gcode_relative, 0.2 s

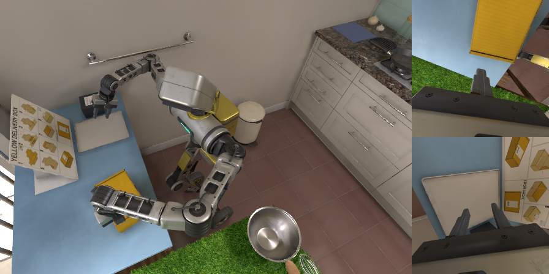R 352 -432 140, 47 -8 -88, 88 -9 47, 49. L 497 133 164, 0 -1 -100, -100 0 0, 0. Base. Camera 438 531 1057, -38 -46 -80, -80 61 3

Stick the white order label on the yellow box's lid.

T1 G91 G1 X-37.1 Y-39.1 Z-3.4 A-0.6 B-4.7 C-2.1 S49.4
